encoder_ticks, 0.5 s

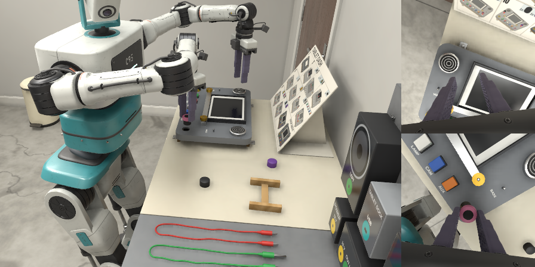R joints 100 -11 -91 94 -80 87 46, 287 132 107, -1 0 -100, 86 -52 0, 34. L joints 104 76 -92 99 -85 101 -119, 419 440 146, 0 0 -100, 62 -78 0, 48. Torso joints 362. Base. Camera 615 -945 720, -21 83 -52, 96 26 2
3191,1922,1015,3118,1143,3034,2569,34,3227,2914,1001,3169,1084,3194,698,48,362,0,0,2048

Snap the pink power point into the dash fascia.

3186,1916,1010,3120,1133,3022,2577,0,3227,2914,1001,3169,1084,3193,697,48,362,0,0,2048
